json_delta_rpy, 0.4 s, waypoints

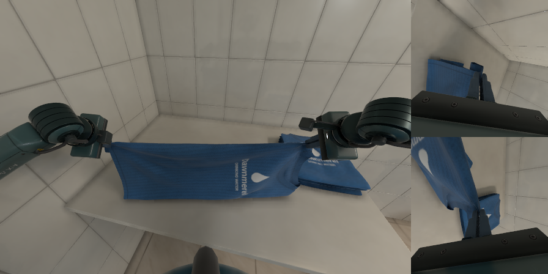R 465 -319 1068, 65 -9 -75, 75 -3 66, 3. L 493 324 1048, 64 20 -74, 76 -4 65, 4. Base. Head 0 36. Camera 117 0 1347, 81 0 -59, 0 -100 0

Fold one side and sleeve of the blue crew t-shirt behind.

{"right": {"position": {"x": 34.0, "y": -1.7, "z": -22.7}, "rotation": {"roll": 0.1, "pitch": 2.8, "yaw": 0.1}, "grip": 0.01}, "left": {"position": {"x": 32.1, "y": -1.8, "z": -24.2}, "rotation": {"roll": -0.4, "pitch": 3.0, "yaw": -0.5}, "grip": 0.01}, "head": {"pan": 0.1, "tilt": 0.0}}
